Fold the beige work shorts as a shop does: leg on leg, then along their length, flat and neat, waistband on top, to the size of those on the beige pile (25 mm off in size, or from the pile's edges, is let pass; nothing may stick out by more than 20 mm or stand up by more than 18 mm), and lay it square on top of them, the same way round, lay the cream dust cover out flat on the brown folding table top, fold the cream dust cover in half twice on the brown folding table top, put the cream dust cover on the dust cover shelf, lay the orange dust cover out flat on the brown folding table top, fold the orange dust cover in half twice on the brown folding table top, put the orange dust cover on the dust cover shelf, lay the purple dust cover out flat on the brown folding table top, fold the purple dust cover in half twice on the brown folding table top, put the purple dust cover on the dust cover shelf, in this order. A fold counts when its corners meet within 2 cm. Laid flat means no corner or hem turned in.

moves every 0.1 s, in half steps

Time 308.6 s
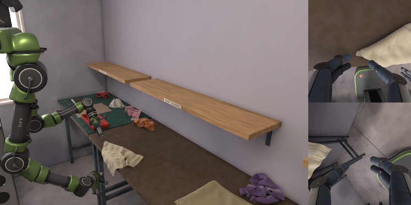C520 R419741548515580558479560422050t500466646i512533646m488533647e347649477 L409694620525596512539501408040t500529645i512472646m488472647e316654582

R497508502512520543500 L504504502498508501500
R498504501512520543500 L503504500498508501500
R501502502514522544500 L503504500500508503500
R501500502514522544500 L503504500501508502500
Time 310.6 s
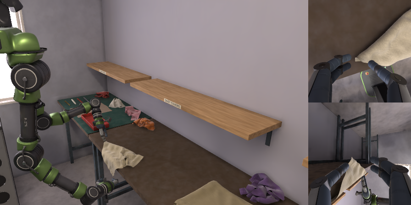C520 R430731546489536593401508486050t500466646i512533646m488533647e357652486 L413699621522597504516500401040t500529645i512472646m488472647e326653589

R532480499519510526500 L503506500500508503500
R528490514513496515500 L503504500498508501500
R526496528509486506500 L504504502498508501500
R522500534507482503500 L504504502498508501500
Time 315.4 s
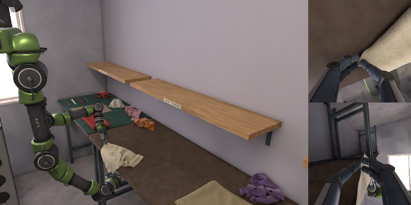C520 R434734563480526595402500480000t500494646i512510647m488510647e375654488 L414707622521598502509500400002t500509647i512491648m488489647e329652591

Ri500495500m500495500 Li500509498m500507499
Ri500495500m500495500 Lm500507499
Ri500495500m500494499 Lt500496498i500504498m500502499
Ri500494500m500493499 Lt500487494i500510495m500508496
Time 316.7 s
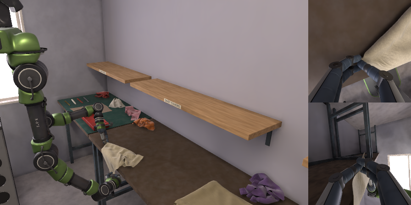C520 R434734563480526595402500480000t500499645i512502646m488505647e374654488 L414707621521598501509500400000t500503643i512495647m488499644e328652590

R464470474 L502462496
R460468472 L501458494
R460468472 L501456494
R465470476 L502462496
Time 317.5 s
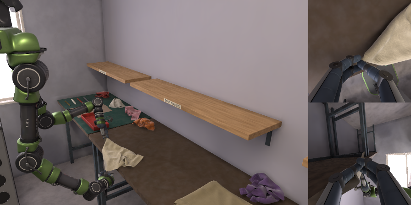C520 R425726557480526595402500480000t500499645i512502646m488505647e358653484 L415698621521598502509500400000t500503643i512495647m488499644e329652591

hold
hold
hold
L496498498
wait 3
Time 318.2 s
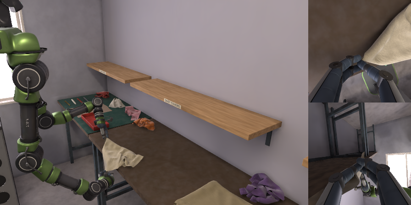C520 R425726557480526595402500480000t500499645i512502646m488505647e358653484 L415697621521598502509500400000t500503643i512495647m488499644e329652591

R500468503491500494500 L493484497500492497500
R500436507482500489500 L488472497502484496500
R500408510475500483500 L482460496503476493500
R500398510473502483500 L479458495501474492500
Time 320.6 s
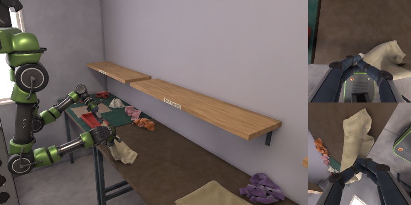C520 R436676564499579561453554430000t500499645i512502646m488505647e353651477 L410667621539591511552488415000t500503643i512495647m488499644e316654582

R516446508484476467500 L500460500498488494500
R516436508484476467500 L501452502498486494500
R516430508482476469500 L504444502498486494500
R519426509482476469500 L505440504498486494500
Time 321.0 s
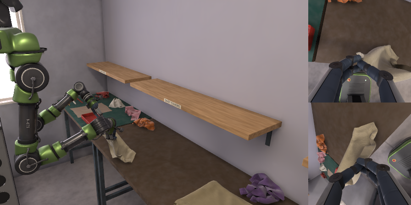C520 R439667566506584554473553420000t500499645i512502646m488505647e359652479 L410661621541590512557485419000t500503643i512495647m488499644e316654583

R519426509482476469500 L507440503496486495500
R519424509482476469500 L505440504496486495500
R517426510483476470500 L506440501496486495500
R516424508483476470500 L506440501496486495500
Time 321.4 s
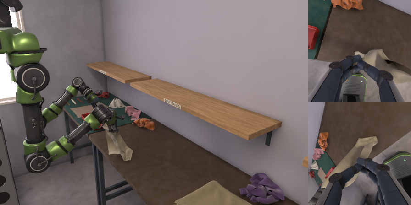C520 R442655567514587547493548413000t500499645i512502646m488505647e368654484 L411651622543589514563482424000t500503643i512495647m488499644e319654585

R516426508482478469500 L506440501497486492500
R516426508482478469500 L507440503497486492500
R517426510482476469500 L504440502498486494500
R517426507480476470500 L506438501496484495500
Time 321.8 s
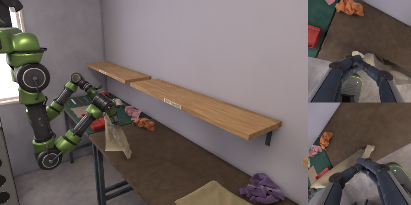C520 R445644569524588541511539409000t500499645i512502646m488505647e377654491 L413642622545588516568478430000t500503643i512495647m488499644e323653587

R519426509480476470500 L506440501496484495500
R516430508482478471500 L504442502496486495500
R511448505486484478500 L503458500
hold
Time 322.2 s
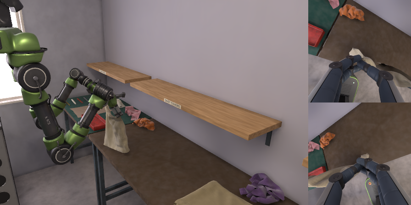C520 R448634570533587535527527408000t500499645i512502646m488505647e387652498 L414633623545587518572475435000t500503643i512495647m488499644e328652591

hold
hold
hold
hold
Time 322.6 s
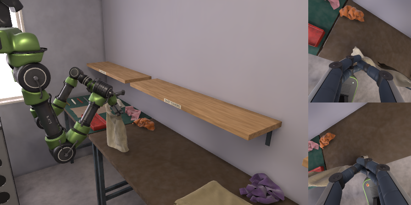C520 R449632570535587535529525408000t500499645i512502646m488505647e389652499 L414632623545587518573475436000t500503643i512495647m488499644e328652591

R500498500 L497498500
R500490500e500490500 L497488500e500490500
R499474498e500474500 L497472500e500474500
R497454500e500458500 L499454498e500456500
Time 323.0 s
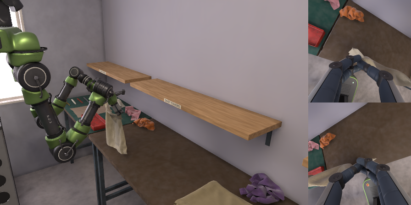C520 R449631570535587535529525408000t500499645i512502646m488505647e389651500 L414631623545587518573475436000t500503643i512495647m488499644e328651591

R496442498e501446502 L499442498e503446500
R497438500e501442502 L499438498e501442502
R499446498e499444498 L499444498e499444498
R499462498e498460497 L499462498e496460498
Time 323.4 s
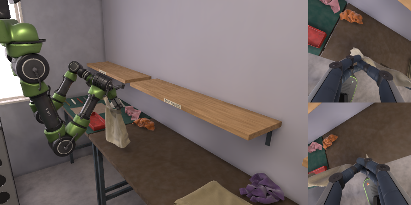C520 R449622570535587535529525408000t500499645i512502646m488505647e389642500 L414622623546587518573475436000t500503643i512495647m488499644e329642591

L499480498500498500500
hold
hold
hold
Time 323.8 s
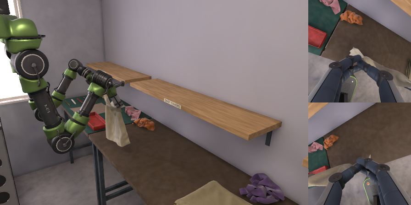C520 R449620570535587535529525408000t500499645i512502646m488505647e389639499 L414620623545587518573475437000t500503643i512495647m488499644e328639591

hold
hold
hold
hold
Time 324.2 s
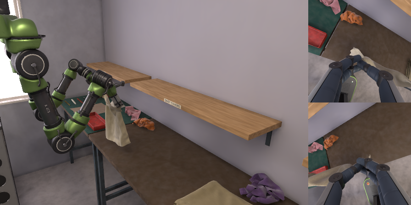C520 R449619570535587535529525408000t500499645i512502646m488505647e389639499 L414619623545587518573475437000t500503643i512495647m488499644e328639591

hold
hold
hold
hold
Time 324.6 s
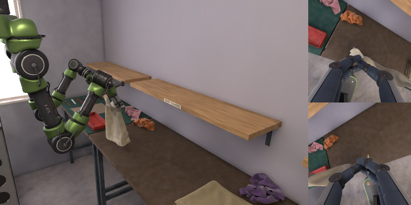C520 R449619570535587535529525408000t500499645i512502646m488505647e389639499 L414619623545587518573475437000t500503643i512495647m488499644e328639591

hold
hold
hold
R483518487 L480518490501500502500
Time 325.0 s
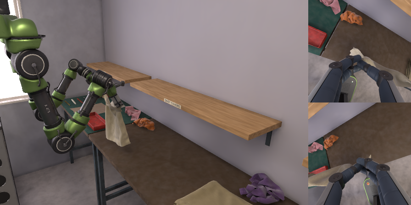C520 R449619570535587535529525408000t500499645i512502646m488505647e389639499 L414619623545587518573475437000t500503643i512495647m488499644e328639591

R470536475497502500500 L464536481501498504500
R457552464496504501500 L451552474501496504500
R453556460493506500500 L446556470502494506500
R452560458493506500500 L444558471502494506500
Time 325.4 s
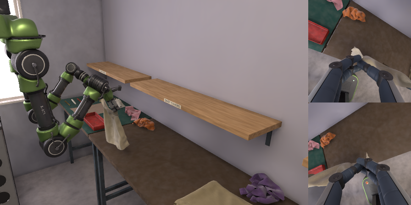C520 R444626566535588532528523407000t500499645i512502646m488505647e380641493 L408626620543588519575477438000t500503643i512495647m488499644e319641585

R455564458491504501500 L446564473502496506500
R460578465492502503500 L452578475500498507500
R463592470492500503500 L456592477499500508500
R466604473492500506500 L461604477500500510500
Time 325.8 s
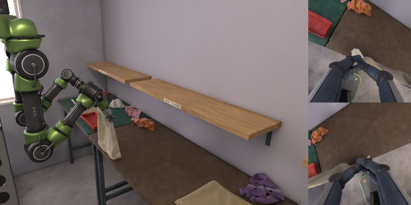C520 R437638560534590528526520405000t500499645i512502646m488505647e368641483 L400638616539590520577480439000t500503643i512495647m488499644e306641576

R468608476492500506500 L465608479499500508500
R478610479 L474610482
R488610484 L486610488498500504500
R496610488 L496610491
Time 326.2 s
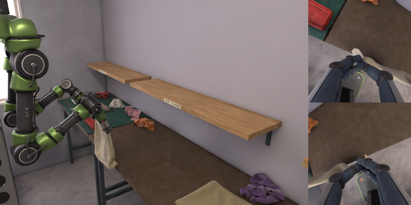C520 R433655557532591525525517405000t500499645i512502646m488505647e358639476 L396655613536591520577483439000t500503643i512495647m488499644e295639569

R503606493 L501608494
R514594502500498500500 L513594501500502500500
R525578511502496499500 L525576511502504499500
R535564517 L534562520
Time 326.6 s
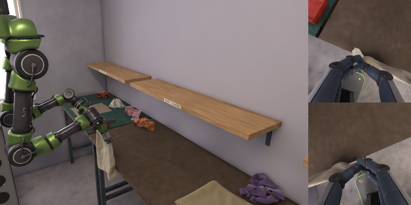C520 R435670557532591525526517405000t500499645i512502646m488505647e356638474 L397671613535592519577483438000t500503643i512495647m488499644e293638567

R540558521500496497500 L539556523502504499500
R541554522499496498500 L539554523500504500500
R540554521499494498500 L540552525502506499500
R540554521 L539552523
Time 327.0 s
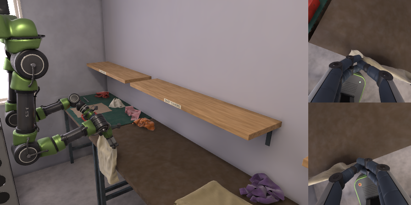C520 R442680560532591526529517406000t500499645i512502646m488505647e360640478 L404679617536591519575483436000t500503643i512495647m488499644e298640571

R542552521502494499500 L542552524502504499500
R549546526503494498500 L549546526500506497500
R555538532502494496500 L558540532502506496500
R561534537502494496500 L564532537504506495500
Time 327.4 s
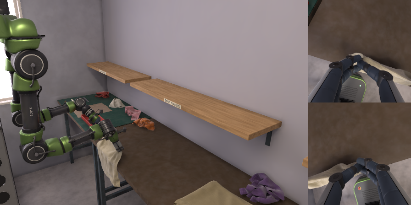C520 R449688564532591528532517407000t500499645i512502646m488505647e366641483 L412687621538591518573483434000t500503643i512495647m488499644e305641575

R565530539503494493500 L565530539505506496500
R567530538503492493500 L565530539505508496500
R567530538503492493500 L567530541504508495500
R567530538503492493500 L567528541505508494500
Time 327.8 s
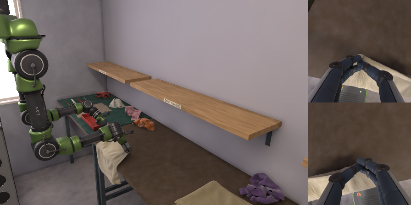C520 R460693571533589530536517408000t500499645i512502646m488505647e376641489 L422692627540590519570483431000t500503643i512495647m488499644e315641582

R564528537504494495500 L563528539
R547518528502496496500 L544520527505504496500
hold
L508502504502502499500
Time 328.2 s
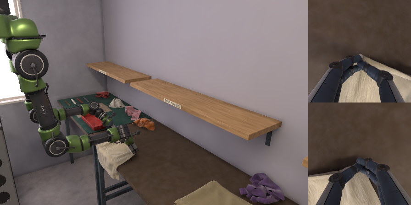C520 R468697576534588532539517409000t500499645i512502646m488505647e384640495 L431696633542589519568483429000t500503643i512495647m488499644e323640587

hold
hold
hold
hold
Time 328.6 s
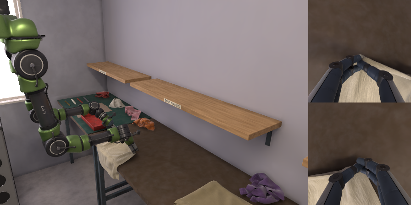C520 R468696576535588532539517409000t500499645i512502646m488505647e384640495 L431696633543588519568483428000t500503643i512495647m488499644e323640587

hold
hold
hold
hold
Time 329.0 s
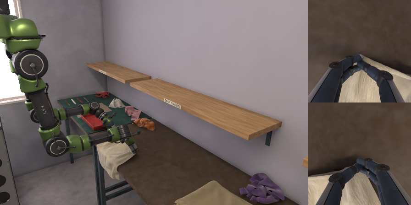C520 R468696576535588532539517409000t500499645i512502646m488505647e384640495 L431696633543588519568483428000t500503643i512495647m488499644e323640587

hold
R499500498
hold
hold
hold
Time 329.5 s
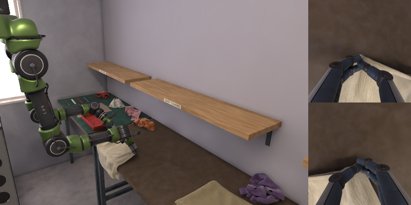C520 R468697576535588532539517409000t500499645i512502646m488505647e384640495 L431696633543588519568483428000t500503643i512495647m488499644e323640587

hold
hold
hold
B505500500
B516500500
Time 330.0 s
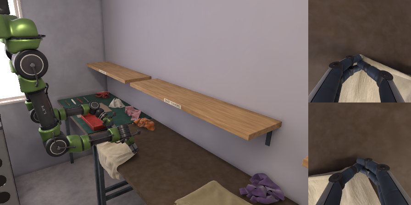C520 R469696576535588532539517410000t500499645i512502646m488505647e385640495 L432696633543588519568483428000t500503643i512495647m488499644e324640587

B530500500
B541500500
B547500500
B549500500
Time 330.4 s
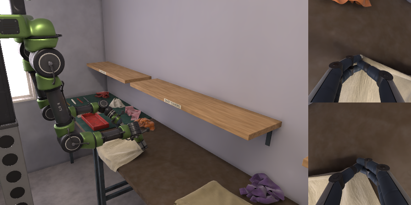C520 R485697586534588532539517409000t500499645i512502646m488505647e398640504 L447696643543588519568483428000t500503643i512495647m488499644e337640596

B546500500
B538500500
B527500500
B513500500
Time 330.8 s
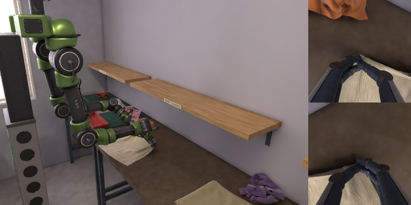C520 R497697595534588532539517409000t500499645i512502646m488505647e411640513 L460697651542589519568483428000t500503643i512495647m488499644e351640605

hold
hold
hold
hold
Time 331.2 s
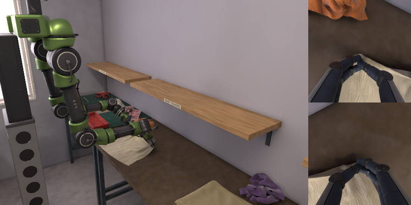C520 R496696594535588532539517410000t500499645i512502646m488505647e412640513 L458696651543588519568483428000t500503643i512495647m488499644e351640605

hold
hold
hold
hold
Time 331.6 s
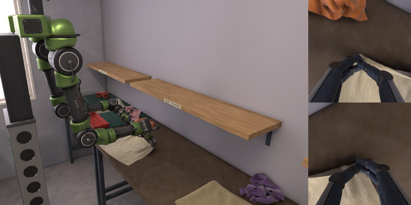C520 R497697595534588532539517409000t500499645i512502646m488505647e412640513 L459696651543588519568483428000t500503643i512495647m488499644e352640606

hold
R512502506499498506500 L509502509495502504500
R527506513497496512500 L524508520489504508500
R540510521494494519500 L533512528485506513500
